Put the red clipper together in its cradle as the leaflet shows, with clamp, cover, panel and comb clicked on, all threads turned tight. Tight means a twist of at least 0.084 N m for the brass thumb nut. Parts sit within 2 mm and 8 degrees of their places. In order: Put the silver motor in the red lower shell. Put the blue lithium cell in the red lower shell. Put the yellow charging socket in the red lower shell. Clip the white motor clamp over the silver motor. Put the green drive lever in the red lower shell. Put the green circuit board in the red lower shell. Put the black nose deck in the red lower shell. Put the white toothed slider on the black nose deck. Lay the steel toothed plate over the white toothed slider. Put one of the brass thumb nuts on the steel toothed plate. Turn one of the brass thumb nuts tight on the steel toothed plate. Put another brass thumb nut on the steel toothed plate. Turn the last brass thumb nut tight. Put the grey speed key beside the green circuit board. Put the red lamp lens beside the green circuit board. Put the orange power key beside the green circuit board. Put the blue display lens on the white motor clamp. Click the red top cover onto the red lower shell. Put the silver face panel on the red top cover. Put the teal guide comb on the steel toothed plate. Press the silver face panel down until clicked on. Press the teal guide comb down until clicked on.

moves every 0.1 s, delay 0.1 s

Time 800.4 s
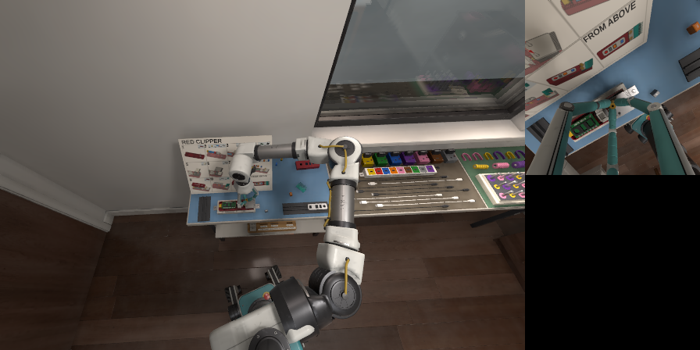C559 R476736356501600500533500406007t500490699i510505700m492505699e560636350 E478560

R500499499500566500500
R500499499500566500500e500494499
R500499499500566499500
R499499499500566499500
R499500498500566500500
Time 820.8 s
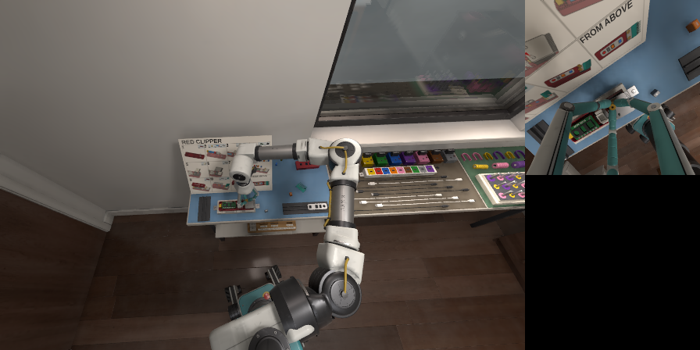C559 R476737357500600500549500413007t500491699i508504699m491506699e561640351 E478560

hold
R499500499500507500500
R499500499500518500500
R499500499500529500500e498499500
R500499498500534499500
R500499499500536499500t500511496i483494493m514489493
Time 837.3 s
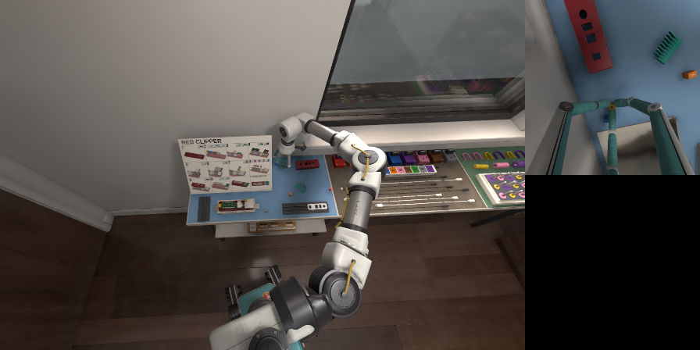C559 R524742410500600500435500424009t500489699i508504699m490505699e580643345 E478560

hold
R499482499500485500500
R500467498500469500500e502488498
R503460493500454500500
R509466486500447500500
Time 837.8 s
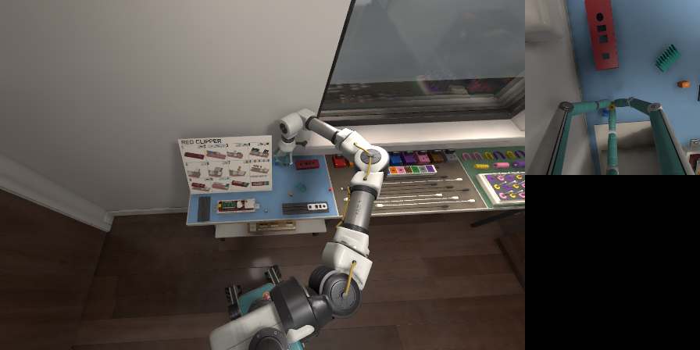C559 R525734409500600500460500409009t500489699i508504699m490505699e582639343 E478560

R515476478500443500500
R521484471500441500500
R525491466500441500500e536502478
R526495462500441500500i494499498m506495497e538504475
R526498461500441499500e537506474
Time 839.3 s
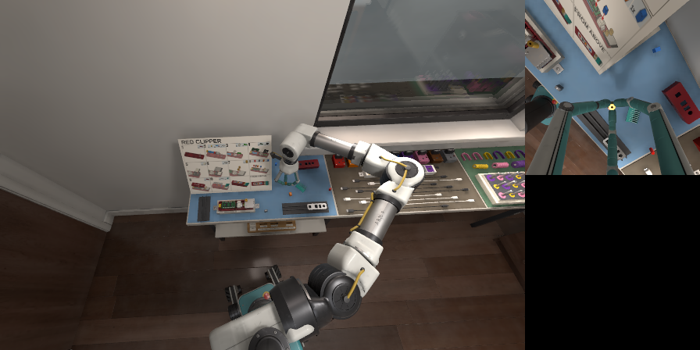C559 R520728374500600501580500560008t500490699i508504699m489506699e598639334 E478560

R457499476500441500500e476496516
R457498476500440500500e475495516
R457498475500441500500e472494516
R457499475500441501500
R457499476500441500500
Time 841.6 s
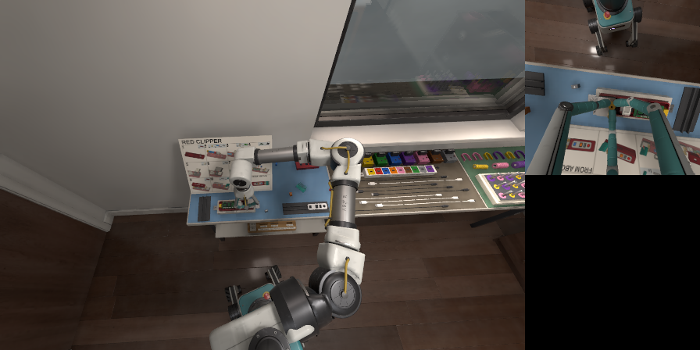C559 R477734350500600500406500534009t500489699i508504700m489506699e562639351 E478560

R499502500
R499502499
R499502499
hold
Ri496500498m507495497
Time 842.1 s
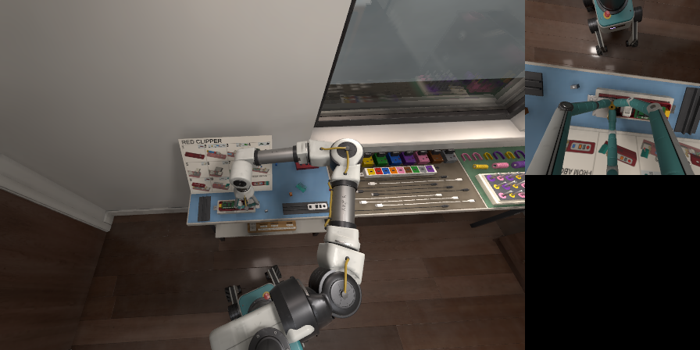C559 R477736350500600500406500534009t500489699i508504700m489506699e562639351 E478560

hold
hold
R500498498i496500499m506496497
R500496498
R499495498
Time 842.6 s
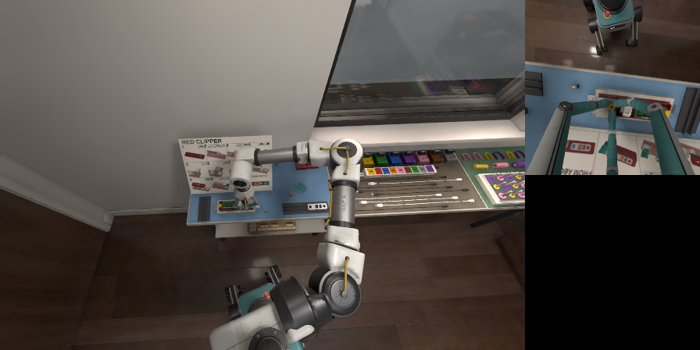C559 R477736350500600500406500534009t500489699i508505699m489505699e562640351 E478560

R499495499
hold
hold
hold
R500499499501500500500
hold
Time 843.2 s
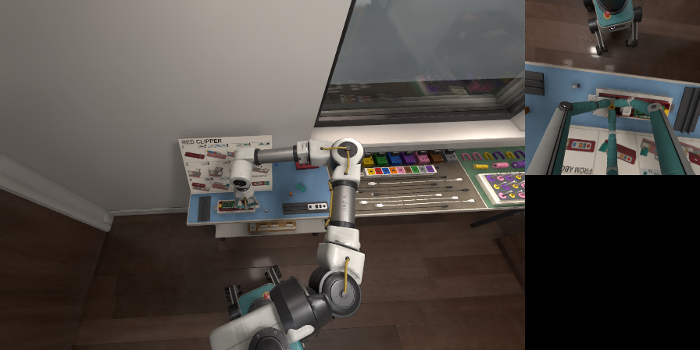C559 R477734350500600500406500534009t500489699i508505699m489506699e562639351 E478560

R500501499501501500500
R499502499
R499503499
R499502499
hold
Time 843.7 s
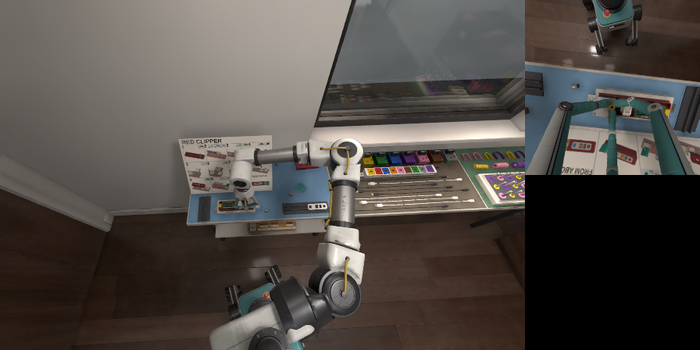C559 R477736350500600501406499535009t500489699i508505699m489505699e562639351 E478560

hold
hold
R500501499t500505499i494498498m509495497
R500502499500503500500t500506498i491497497m510494496
R499501499500523500500m511494496e499499500
R499500499500545500500t500507498i490496497m511493496
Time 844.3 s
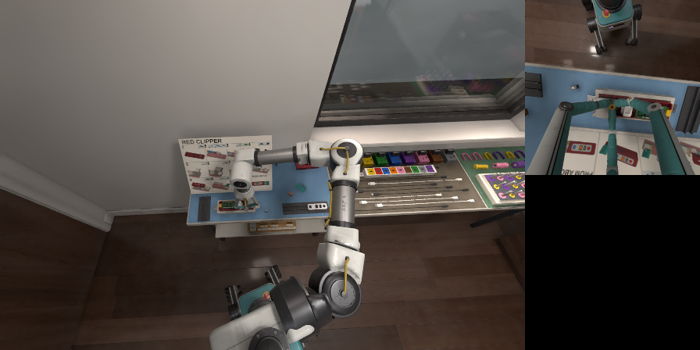C559 R477736350500600501409499542008t500490699i508504699m490506699e562640351 E478560

R499500499500561500500t500508497i488496496m512492495e497496500
R500500499500567500500t500509497i487496496m513491495
R500500499500569500500i486496495m514490494
R500500499500570500500e499495499
R500500499500570499500
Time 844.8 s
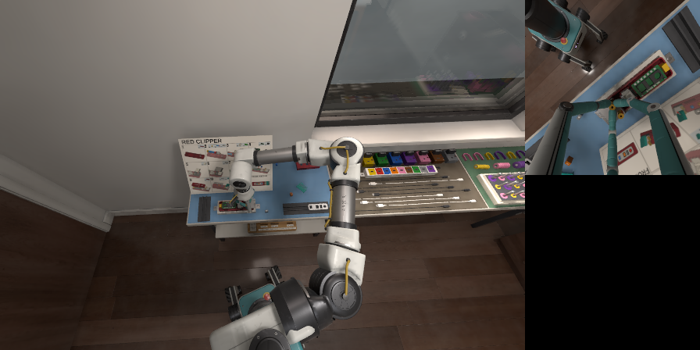C559 R477735349501600501472499596007t500490698i508504699m490506699e561637350 E478560

R500500499500570499500
R500500499500570500500
R500500499500570500500e501498500
R500500498500570500500
R500500498500570499500
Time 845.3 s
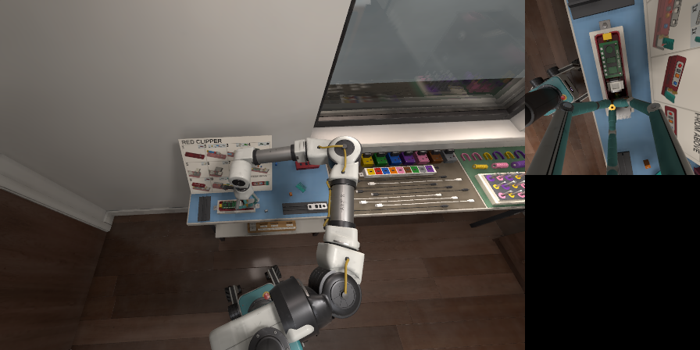C559 R477735350501600499576499565007t500491698i508504699m490506698e560635350 E478560

R500499498500570499500
R499499498500570500500e500496499
R499500498500570500500
R499500498500570500500
R499500498500570500500
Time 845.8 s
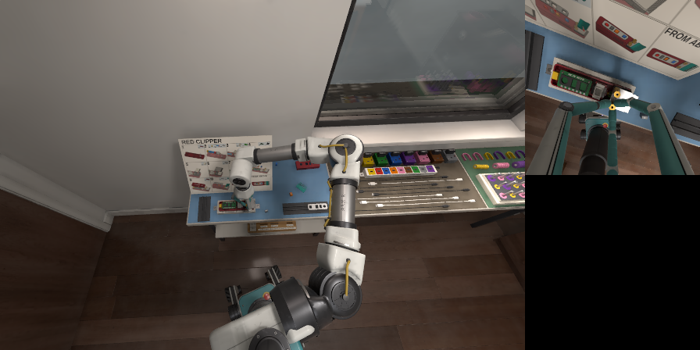C559 R477736350500600498595499468007t500491698i508504699m490506699e560634350 E478560

R499500498500570500500
R499499498500570500500
R499499498500570500500e498488497
R499500498500570499500
R498499498500570499500
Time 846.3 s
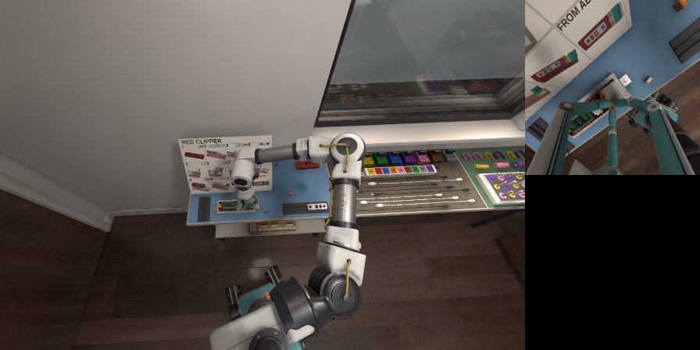C559 R477736350499600498530499405007t500491698i508504699m490506699e560632349 E478560

R498500499500570500500
R498499499500570500500
R498499499501570500500e498490498
R498500500500570500500
R498500500500570500500
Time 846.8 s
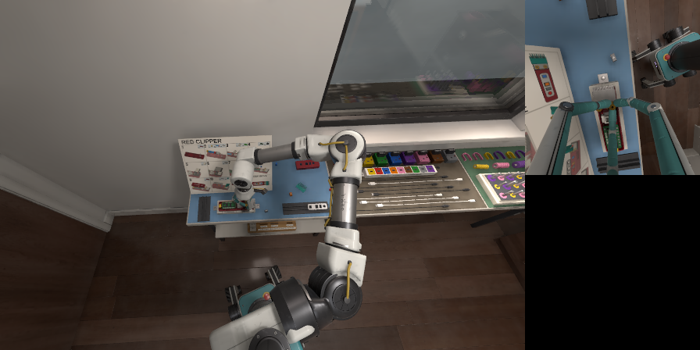C559 R477736350499600500433499426007t500491698i508504699m490506698e559627349 E478560

R498500499500566500500i486497495e494491498
R498499500501547500500
hold
hold
R499500500500502500500
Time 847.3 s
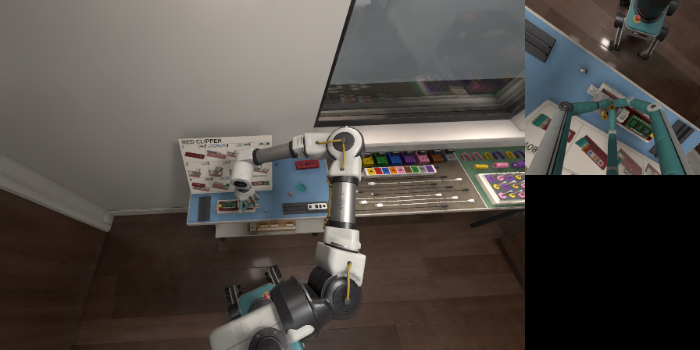C559 R477736350499600501401499488007t500490698i508504699m490505698e556623348 E478560

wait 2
Rt500504499i493499498m507495498
Rt500499500i500500501m501500500
Ri501500500m499500500
Rt500498500i501501500m499501500
Rm499500500
hold
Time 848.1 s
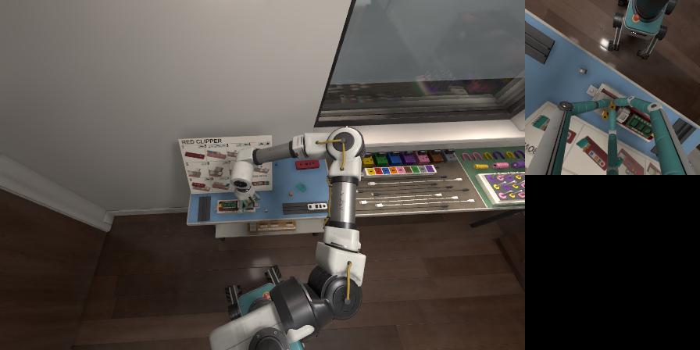C559 R477737350499600501401499489011t500488699i510505700m489506699e556623348 E478560

R499497499500488500500
R499495499500467500500m501500500
R499493499500449501500i499500499
R500493499500439501500e510507500
R500494499500435500500
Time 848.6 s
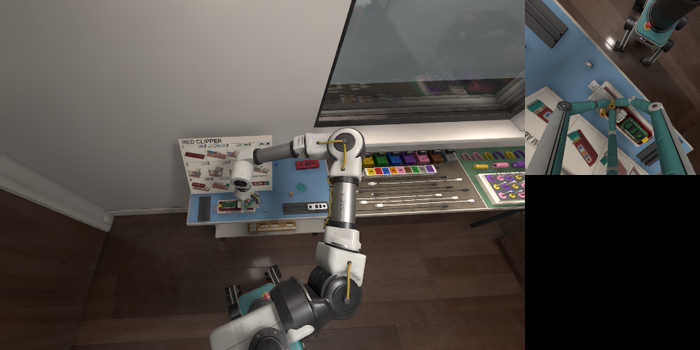C559 R477735350498600500413499451012t500487699i510506699m490506699e559625348 E478560

R500496499501434500500t500501500
R499498499501434500500
R500499499500434500500e504510502
R499499499500434500500i502501500m499500500
R499499499500434500500t500499500
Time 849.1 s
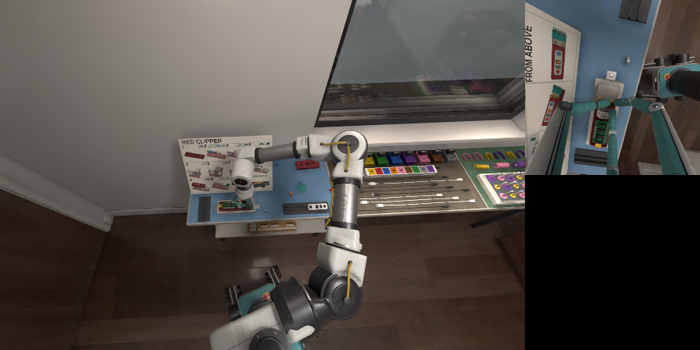C559 R477734350499600499492499400011t500488699i510505699m490506699e560628349 E478560

R499499499500434500500
R500498499500434500500t500498501i501501501m499501501e503509502
R500499499500434500500
R499499498500434501500
R499500498500434500500m499500500e502506501
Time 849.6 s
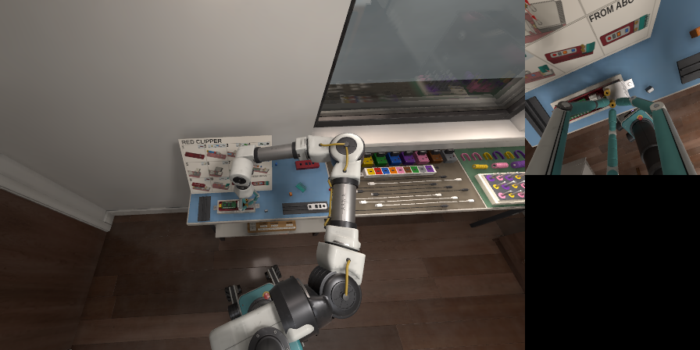C559 R476735351500600498572499430015t500486700i512507700m488507700e560633350 E478560

R499499499501434501500
R499499499501434500500
R500498498500434500500
R500499498500434500500e500506501
R499499499500434500500
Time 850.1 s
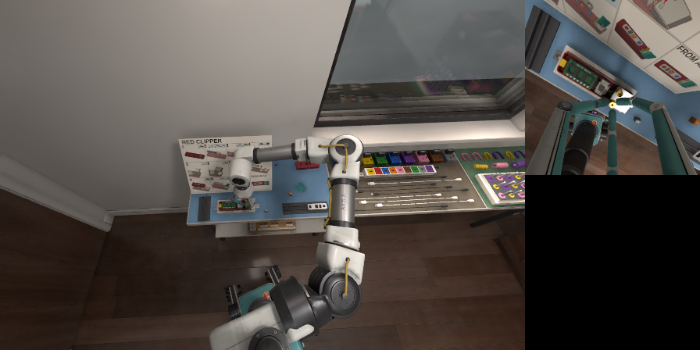C559 R477735350501600499598499521016t500486700i512507700m487507700e560635351 E478560

R499499499500434500500
R499498498500435500500e504503500
R500499498500435500500
R500499499500434500500
R500500499500434500500e506506500
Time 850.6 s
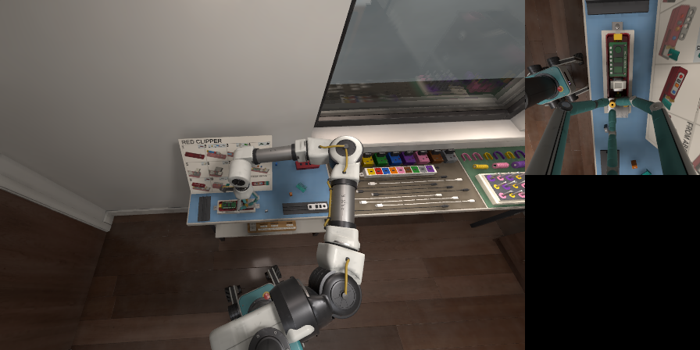C559 R477735350501600501529499596016t500486700i512507700m487507700e561637351 E478560

R500499499500434500500
R500499499500434500500
R499499498500434500500e504505500
R500501499500434500500
R500503499500434500500e503506500
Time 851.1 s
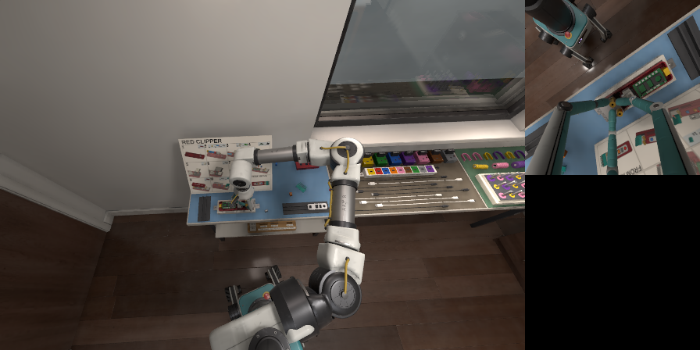C559 R477734350500600501444499583016t500486700i512507700m487507700e562638351 E478560

R500503499500446500500t500506500i495497500m505498500
R499502498500467500500
Rt500506500i495497500m504498500
R499500499t500503499i497498499m502499499
R499500499500499500500t500507497i492495496m508496497
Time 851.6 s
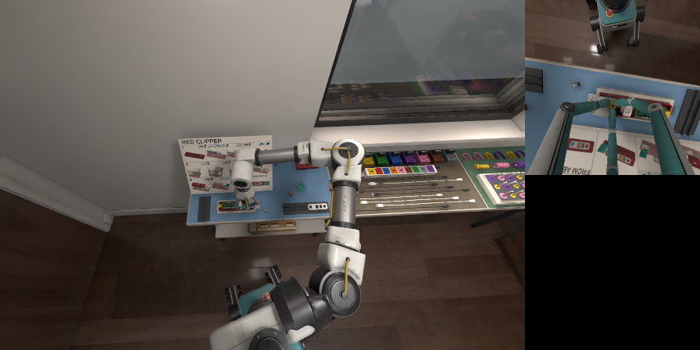C559 R477735350499600501404499529010t500489701i510506701m490505700e563639350 E478560

Rt500511495i487492494m513494494
Rt500512495i485491493m515493494
R499500499i486491494
hold
R499500499m514494495
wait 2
R499500499500522500500
R499500499500543500500e499496499
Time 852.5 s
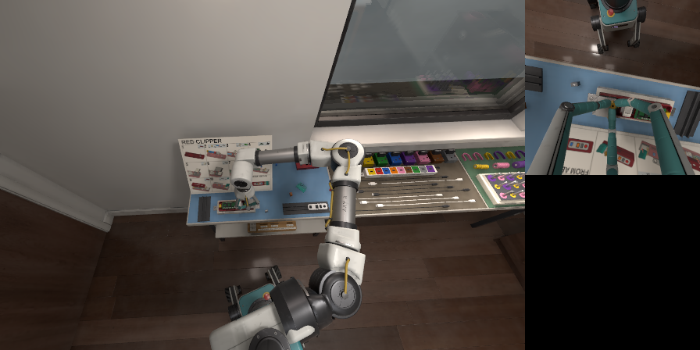C559 R477735350499600501405499530007t500491699i509506700m491504699e563640350 E478560

R499500499500559500500
R499500499501565500500
R499500499501566499500
R499500499500566499500e498498501
R499500499500566500500
